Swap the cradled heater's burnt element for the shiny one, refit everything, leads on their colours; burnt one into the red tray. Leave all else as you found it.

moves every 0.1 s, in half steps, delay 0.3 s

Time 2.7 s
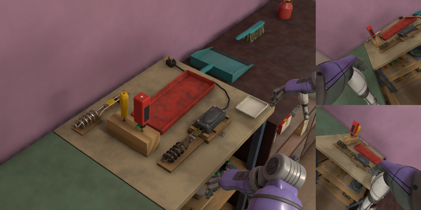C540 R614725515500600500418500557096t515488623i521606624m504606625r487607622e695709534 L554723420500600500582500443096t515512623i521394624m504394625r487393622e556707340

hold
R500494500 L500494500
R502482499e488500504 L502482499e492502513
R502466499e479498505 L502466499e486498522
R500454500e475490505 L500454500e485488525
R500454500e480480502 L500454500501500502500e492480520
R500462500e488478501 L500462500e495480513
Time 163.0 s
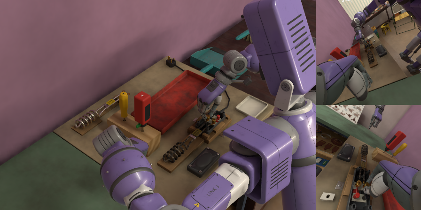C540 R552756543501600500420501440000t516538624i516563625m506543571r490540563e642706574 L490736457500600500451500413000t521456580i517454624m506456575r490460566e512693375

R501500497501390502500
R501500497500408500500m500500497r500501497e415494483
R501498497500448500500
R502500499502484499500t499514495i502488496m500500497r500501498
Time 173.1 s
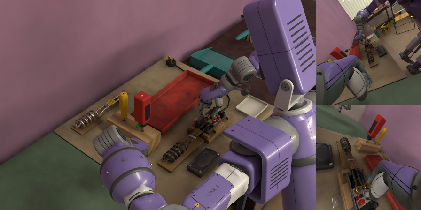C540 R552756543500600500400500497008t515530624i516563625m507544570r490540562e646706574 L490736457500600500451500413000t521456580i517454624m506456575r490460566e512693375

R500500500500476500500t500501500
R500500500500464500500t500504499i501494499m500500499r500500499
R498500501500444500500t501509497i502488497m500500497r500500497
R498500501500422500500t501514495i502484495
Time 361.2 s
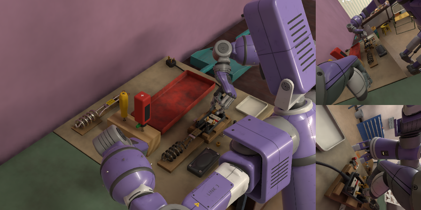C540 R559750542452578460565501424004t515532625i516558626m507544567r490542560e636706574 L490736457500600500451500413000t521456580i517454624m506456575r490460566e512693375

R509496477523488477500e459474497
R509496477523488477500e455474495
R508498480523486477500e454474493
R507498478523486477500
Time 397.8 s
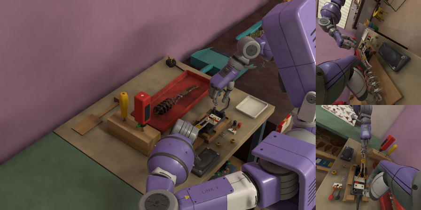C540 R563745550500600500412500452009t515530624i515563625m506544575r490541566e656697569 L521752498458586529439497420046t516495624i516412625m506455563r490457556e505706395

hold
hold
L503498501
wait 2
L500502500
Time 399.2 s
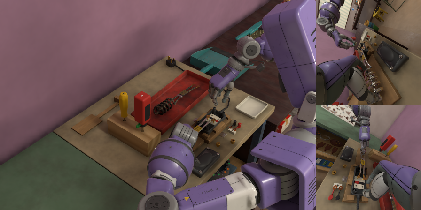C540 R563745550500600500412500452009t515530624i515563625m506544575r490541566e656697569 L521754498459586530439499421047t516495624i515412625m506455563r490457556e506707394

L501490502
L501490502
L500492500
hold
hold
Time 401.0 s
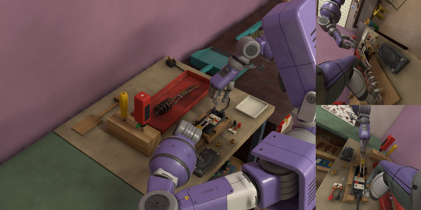C540 R563745550500600500412500452009t515530624i515563625m506544575r490541566e656697569 L522752497457586528441498419047t516495624i516412625m506455563r490457556e506706395

L500502500
L500504500
L500506500
L500506500
L500506500
L502506499
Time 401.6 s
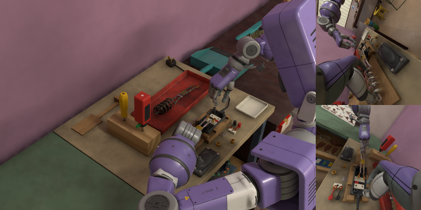C540 R563745550500600500412500452009t515530624i515563625m506544575r490541566e656697569 L522752497457586528441498419047t516495624i516412625m506455563r490457556e506706394

L502504499
hold
hold
L500504500
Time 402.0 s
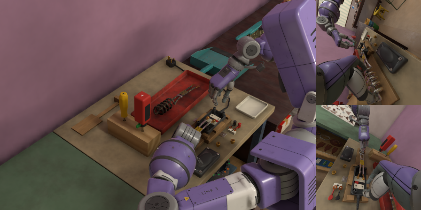C540 R563745550500600500412500452009t515530624i515563625m506544575r490541566e656697569 L522754497457586528441498419047t516495624i516412625m506455563r490457556e506707394

L500510500
L500512500
L500508500
hold
hold
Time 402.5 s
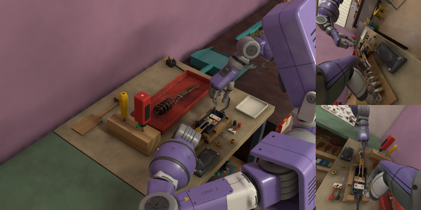C540 R563745550500600500412500452009t515530624i515563625m506544575r490541566e656697569 L522755497457586528441498419047t516495624i516412625m506455563r490457556e506708394

L500500500t502482499i500517499
Lt501494500i500506500
Lt500501500i500499500
Lt500501500
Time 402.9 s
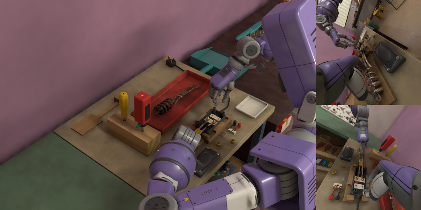C540 R563745550500600500412500452009t515530624i515563625m506544575r490541566e656697569 L522757497457586529441498419047t516495624i516412625m506455563r490457556e506708394

Lt500501500i500498500
Lt500502500i500498500
Lt500505500i500495500m500500502r500501502
Lt500511500i500490500m500501506r500501505
Li500491500m500502507r500503507
Lt500505500m500501507r500502507
Lm500500506r500501505
Lr500500503
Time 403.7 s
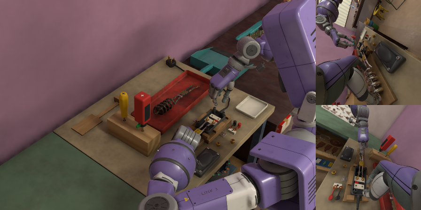C540 R563745550500600500412500452009t515530624i515563625m506544575r490541566e656697569 L522757497457586529441498419058t515503624i516404625m506456565r490458558e506708394

Lr500500502
Lm500500501
hold
hold
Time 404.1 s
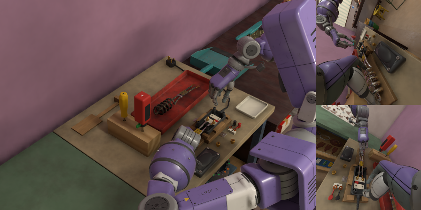C540 R563745550500600500412500452009t515530624i515563625m506544575r490541566e656697569 L522757497458586529441498419066t515508624i516398625m506456573r490460565e506708394

L500498500
L500480500
L500458500
L500432500e497466502
L495418493496498498500
L472438466492496488500
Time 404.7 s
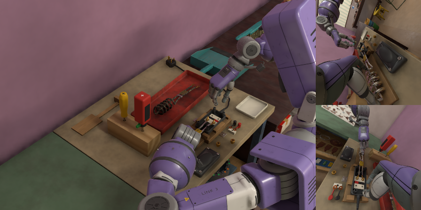C540 R563745550500600500412500452009t515530624i515563625m506544575r490541566e656697569 L522754497457586529441498419066t515508624i516398625m506457574r490460566e506708394

L444462437487494477500
L429480422483494473500
L427488419483494473500
L427492419482492471500
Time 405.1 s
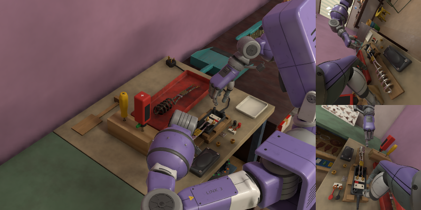C540 R563745550500600500412500452009t515530624i515563625m506544575r490541566e656697569 L518740492462589524443498418066t515508624i516398625m506457574r490460566e506701391

L428494416482492471500
L430494420482492471500
L437496429483494475500
L450496445486496480500
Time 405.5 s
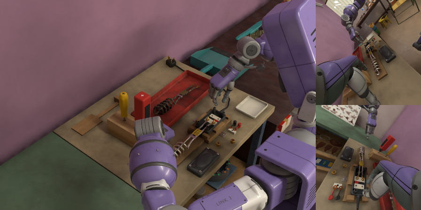C540 R563745550500600500412500452009t515530624i515563625m506544575r490541566e656697569 L503737474481597512447500415066t515508624i516398625m506457574r490460566e513698379

L464498459490496485500
L482500478
hold
hold
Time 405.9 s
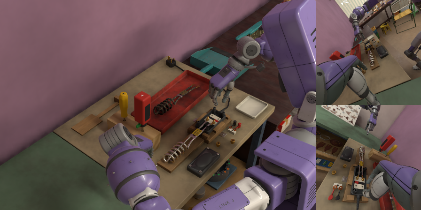C540 R563745550500600500412500452009t515530624i515563625m506544575r490541566e656697569 L492736459498600502450501413066t515508624i516398625m506457574r490460566e514698376

hold
hold
R519504492498500504500
R541510482495500506500
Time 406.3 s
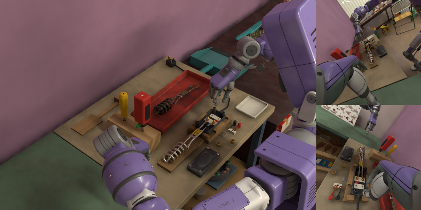C540 R563745550500600500412500452009t515530624i515563625m506544575r490541566e656697569 L491736457500600501451501413066t515508624i516398625m506457574r490460566e514698376

R564516473491500508500
R571522468488500508500
R556530476492500506500
R530532487495500503500
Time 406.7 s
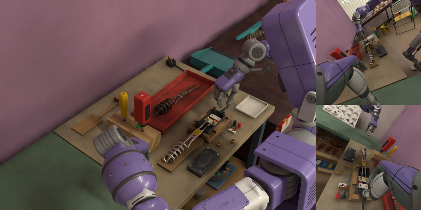C540 R568746547497600497412496452009t515530624i515563625m506544575r490541566e661698568 L491736457500600501451500413066t515508624i516398625m506457574r490460566e514698376

R513522494
hold
hold
hold
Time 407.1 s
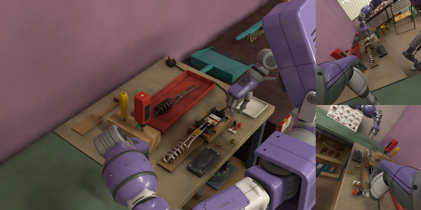C540 R578752543493599492413490452009t515530624i515563625m506544575r490541566e675701564 L491736457500600501451500413066t515508624i516398625m506457574r490460566e514698376

R498520504
R497540507497500499500e491502504
R499548506
R499542503
R502526499499500498500
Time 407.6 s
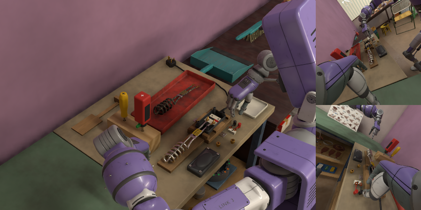C540 R579754543493599492413490452009t515530624i515563625m506544575r490541566e675701564 L491736457500600501451500413066t515508624i516398625m506457574r490460566e514698376

R502508499
R500500500500500500500
hold
Rt500503500i500498500
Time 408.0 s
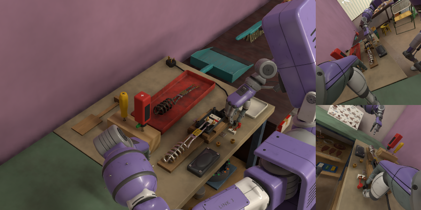C540 R578763543494599490413490452009t515530624i515563625m506544575r490541566e673703564 L491736457500600501451500413066t515508624i516398625m506457574r490460566e514699376

Rt500505500i500495500
hold
Rt500504500i500495500
Rt500504500i501495500
Rt500501500i500499500
Rt501504498i501495498m500500499r500500499
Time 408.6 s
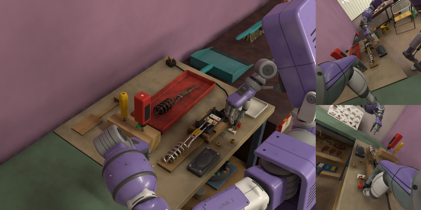C540 R578763543494599490413490452003t515533624i516560625m506544575r490541566e673703564 L491736457500600501451500413066t515508624i516398625m506457574r490460566e514699376

Rt501508497i501491496m500500497r500500497
Rt501510497i502490497
Rm500500497r500500497
Rm500500497r500500497
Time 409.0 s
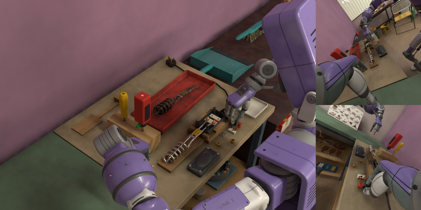C540 R578763543494599490413490452002t515534624i516558626m506544575r490541566e673703564 L491736457500600501451500413066t515508624i516398625m506457574r490460566e514699376

Rm500500497
Rm500500497r500500497
hold
Rm500500497r500501497
